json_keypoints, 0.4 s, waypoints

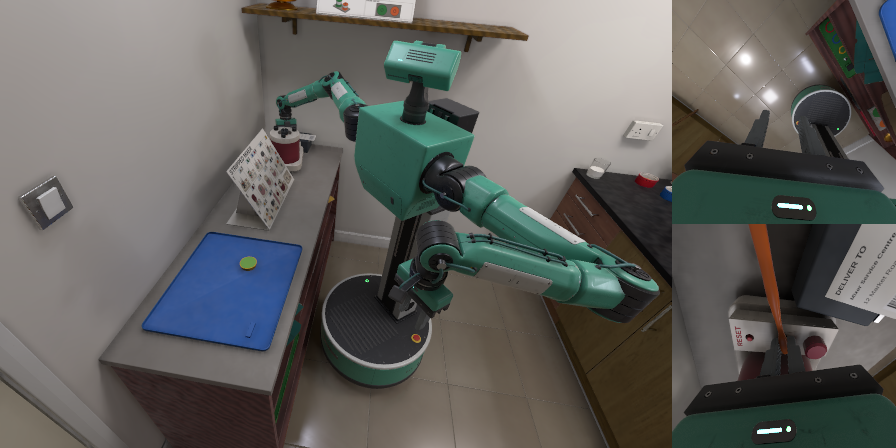R 77 -901 91, 4 19 -98, -97 22 0, 11. L 390 446 314, -1 0 -100, 0 -100 0, 42. Base. Camera 783 695 900, -44 -64 -63, -85 52 7
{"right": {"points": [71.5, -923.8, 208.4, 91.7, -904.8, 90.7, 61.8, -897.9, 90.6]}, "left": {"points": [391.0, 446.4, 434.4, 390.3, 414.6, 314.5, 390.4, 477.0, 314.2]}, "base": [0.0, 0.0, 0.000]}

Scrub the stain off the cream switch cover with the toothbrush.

{"right": {"points": [68.3, -919.0, 206.9, 83.3, -898.7, 89.1, 63.6, -894.2, 89.1]}, "left": {"points": [391.1, 445.5, 434.7, 390.4, 413.9, 314.8, 390.5, 476.3, 314.6]}, "base": [-0.1, 0.0, 0.000]}
